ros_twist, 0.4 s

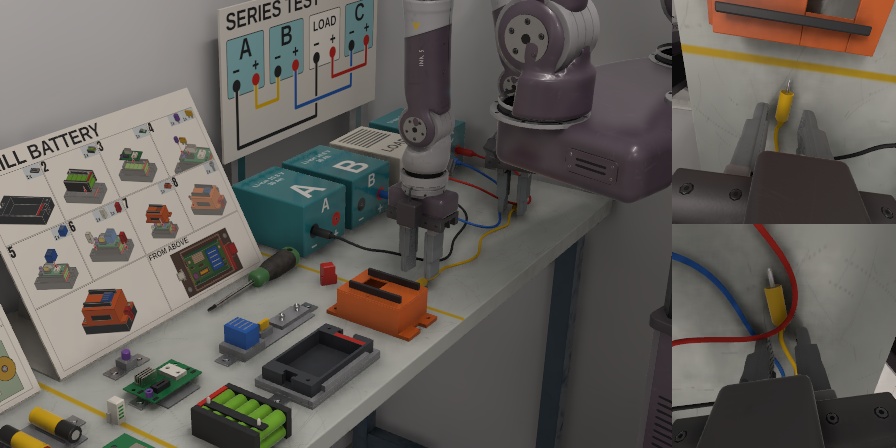R 316 -107 21, -1 0 -100, -92 -38 1, 23. L 234 217 40, 0 0 -100, 99 17 0, 30. Base. Camera -736 1294 744, 67 -62 -40, -68 -74 1

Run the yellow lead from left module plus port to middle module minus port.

right_twist: {linear: {x: 0.022, y: -0.054, z: -0.002}, angular: {x: 0.00, y: 0.00, z: 0.00}}
right_gripper: {position: 0.023}
left_twist: {linear: {x: 0.003, y: 0.000, z: -0.031}, angular: {x: 0.00, y: -0.01, z: 0.00}}
left_gripper: {position: 0.027}
cmd_vel: {linear: {x: 0.000, y: 0.000}, angular: {z: 0.000}}
